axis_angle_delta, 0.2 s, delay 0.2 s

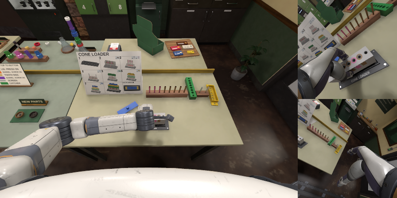R 282 -429 456, 0 0 -100, 100 0 0, 96, tips 15 -12 123, 23 106 124, 6 106 125, -10 40 66, -21 39 59. L 436 0 76, 1 0 -100, -100 -1 -1, 36, tips 15 -21 124, 23 -72 125, 6 -72 125, -10 -41 56, -22 -41 51. Base. Head 0 55. Camera 123 0 706, 57 0 -82, 0 -100 0

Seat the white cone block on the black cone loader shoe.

right position: 0.0 0.0 0.0; thumb: 0.0 0.0 0.0; index: 0.0 0.0 0.0; middle: 0.0 0.0 0.0; ring: 0.0 0.0 0.0; little: 0.1 -0.1 0.0
left position: 0.0 -0.1 -0.3; rotation: -0.39 0.45 -0.81 1.2; gripper: 2.1; thumb: 0.4 -4.0 -1.6; index: -0.2 2.2 -0.6; middle: -0.1 2.0 -0.8; ring: 0.0 -0.2 -0.1; little: 0.0 0.0 0.0
base: 0.0 0.0 0.0
head: -0.1 0.0
